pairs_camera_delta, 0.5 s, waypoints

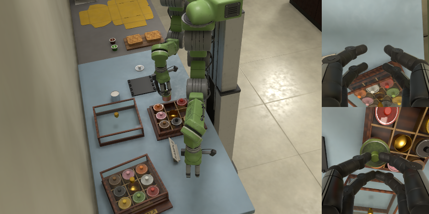R 12 -82 1876, 7 71 70, 44 61 -66, 9, tips 19 -12 145, 18 12 146, -18 4 143, -18 -5 143. L 137 267 1501, 6 71 70, -11 70 -70, 28, tips 19 22 147, 18 -22 147, -18 -21 147, -18 21 147. Base. Camera 1408, -7 -71 -70

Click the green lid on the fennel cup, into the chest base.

R: position x=+4 y=+1 z=-2 rotation rx=+0.7 ry=-0.4 rz=+0.2 grip=-9 thumb thumb_x=-1 thumb_y=+30 thumb_z=-18 index index_x=+0 index_y=-42 index_z=-29 middle middle_x=+0 middle_y=-32 middle_z=-24 ring ring_x=+0 ring_y=+33 ring_z=-25 | L: position x=+4 y=+2 z=-1 rotation rx=-0.1 ry=-0.1 rz=-0.4 grip=-1 index index_x=+0 index_y=+0 index_z=+0 middle middle_x=+0 middle_y=+0 middle_z=+0 ring ring_x=+0 ring_y=+0 ring_z=+0 | base forward=-64 left=+64 turn_left=+0.0
